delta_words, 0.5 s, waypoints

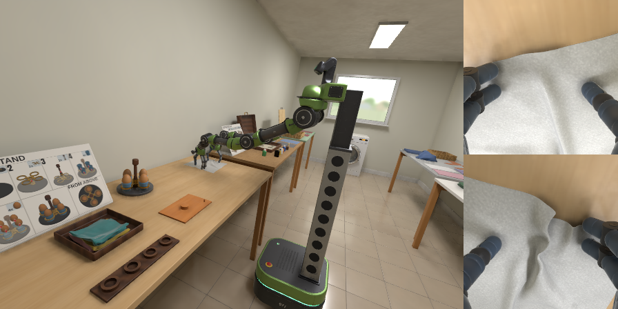R -94 544 1782, -1 100 -1, 100 1 -10, 80, tips 0 -49 145, 12 49 147, -12 49 146. L -190 544 1601, 0 100 0, -69 0 72, 82, tips 0 50 145, 12 -49 146, -12 -48 146. Base. Camera 1381, 3 26 97, 99 -11 0

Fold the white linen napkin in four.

R down 2 tipaway 0 open 13t500494500i500509499m500509500 L down 2 tipaway 0 open 12t500505501i500491500m500490500 B500500500
